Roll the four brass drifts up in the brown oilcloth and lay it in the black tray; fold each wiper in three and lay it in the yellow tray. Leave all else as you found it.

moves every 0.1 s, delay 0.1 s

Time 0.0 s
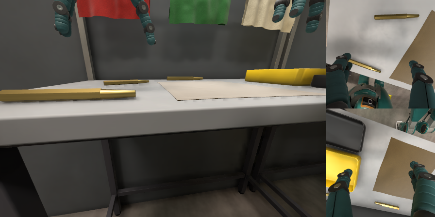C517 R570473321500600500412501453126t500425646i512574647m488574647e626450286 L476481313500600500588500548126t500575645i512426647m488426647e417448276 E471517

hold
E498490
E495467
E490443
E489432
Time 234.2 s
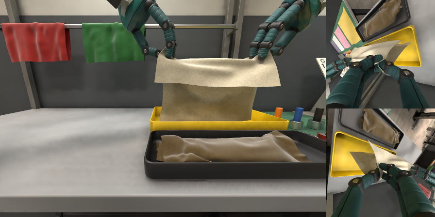C512 R559480323439579502429446456000t500497646i512504647m488504647e624444254 L504480324561579500430554547000t500505645i512497646m488496647e404457293 E500513

L500501502
R500501501
hold
L500499499
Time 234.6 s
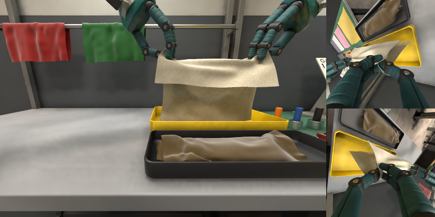C512 R559480324439579502429446456000t500497646i512504647m488504647e624444254 L504480325561579500430554547000t500505645i512497646m488496647e404457293 E500513

hold
hold
hold
R500508503 L500508503
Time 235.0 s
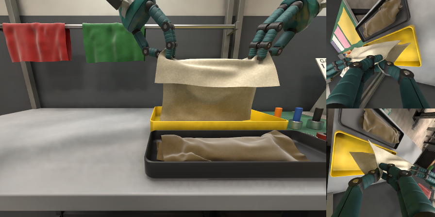C512 R559480324439579502429446456000t500497646i512504647m488504647e624444254 L504480325561579500430554547000t500505645i512497646m488496647e404457293 E500513

R500517506501500500500e498499502 L499517506
R500522509504500500500e499499501 L499522509503500500500
R501520511508500500500e501499498 L499521511508500501500
R501517511511500499500e503499495 L500517511511500501500
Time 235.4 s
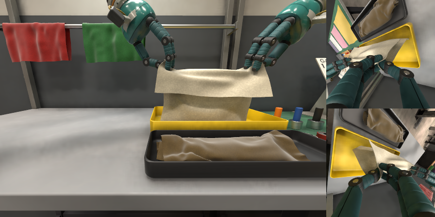C512 R559487327439579505429447454000t500497646i512504647m488504647e624444255 L504487328561579503430553549000t500505645i512497646m488496647e404460293 E500513

R501513510513500499500e504498493 L501514510513500500500
R500511509514499499500e504496492 L500511509514500500500
R500510509514499499500e504497492 L500510509514500500500
R501508510515500500500e504497492 L500508509514500500500
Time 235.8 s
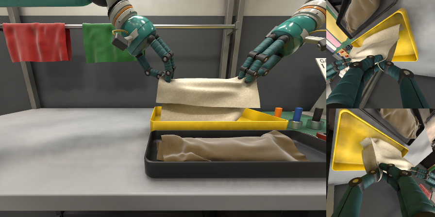C512 R559493332440577519429458444000t500497645i512504647m488504647e625443253 L504493332561577518430542558000t500505645i512497647m488496647e402462292 E500513

R501508509514500500500e504498492 L499509509514501501500
R500507509514500499500e504499493 L500506509515501501500
R500508509514500499500e503500495 L500508509514500500500
R500509509514500499500e503500495 L500509509514500500500
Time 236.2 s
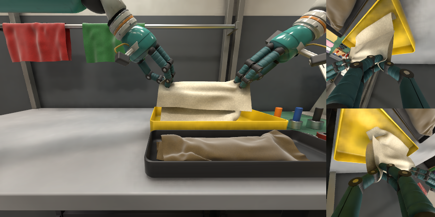C512 R559497337440571537428473436000t500497645i512504648m488504647e627442249 L504497337561571535430527567000t500505645i512497647m488496647e399464291 E500513

R500510509514500499500e502499496 L500511510514500501500
R501511510514500499500e501499498 L500510510514500501500
R501511510514500498500e500500500 L500511510514500501500
R500511509513500498500e499501502 L500511509513500502500
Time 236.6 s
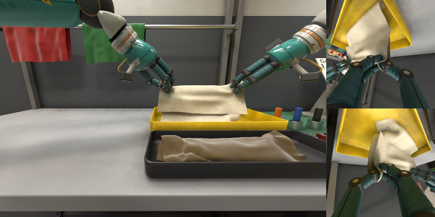C513 R557504341441564550429489431000t500497645i512504648m488504647e626445249 L501504341559563550429511570000t500504645i512497647m488496647e396472288 E500513

R500510508511500498500e498500503 L500510508511500502500
R500507506508500499500 L500507506508501501500
R500505504506500499500 L500505504505500501500
L500502502503500501500
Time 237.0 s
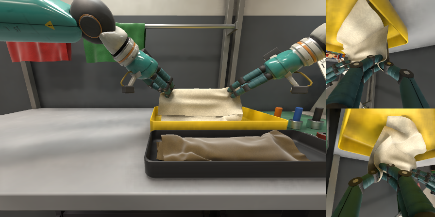C512 R559504344443558558428498431000t500497645i512504648m488504647e627442249 L504504345559558556431502572000t500504645i512497647m488496647e398472290 E500513

R501501501 L500501501
hold
hold
hold
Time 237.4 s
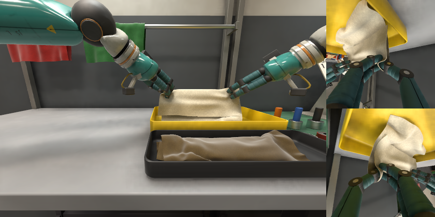C512 R559505344443557559428500431000t500497645i512504648m488504647e627443250 L504505345559558557431500572000t500504645i512497647m488496647e398473290 E500513

hold
hold
R501500500
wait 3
R500500503 L499500503
R500499507 L499500507
